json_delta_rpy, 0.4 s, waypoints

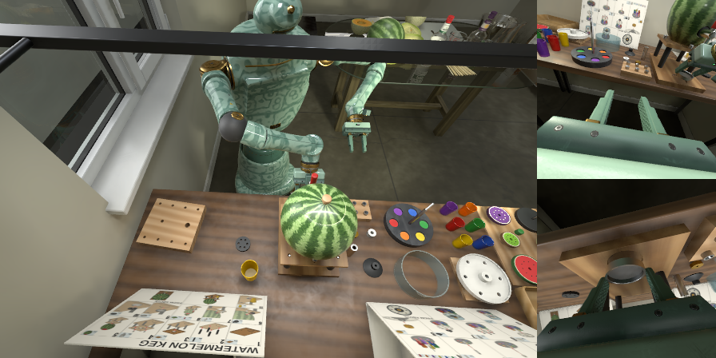R 599 -67 65, 53 -25 -81, 42 91 -1, 64. L 479 247 96, 87 -39 -32, -42 -91 -2, 44. Base. Camera 958 -393 877, -51 23 -83, 40 92 1

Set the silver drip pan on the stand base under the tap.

{"right": {"position": {"x": 10.8, "y": -3.4, "z": -18.0}, "rotation": {"roll": -0.6, "pitch": -0.5, "yaw": -0.9}, "grip": 0.53}, "left": {"position": {"x": 0.0, "y": 0.0, "z": -0.1}}, "base": {"forward": 0.1, "left": -0.1, "turn_left": 0.0}}
